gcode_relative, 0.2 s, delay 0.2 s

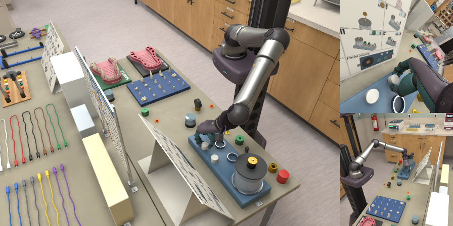R 437 436 73, -1 0 -100, 64 -77 0, 22, tips 16 26 124, 24 64 125, 6 63 126, -10 43 56, -22 42 51. Base. Camera 792 1080 923, -23 -70 -67, -94 35 -5

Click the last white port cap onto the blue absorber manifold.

G91 G1 X-0.2 Y0.0 Z-2.6 A0.0 B0.0 C0.0 S7.2
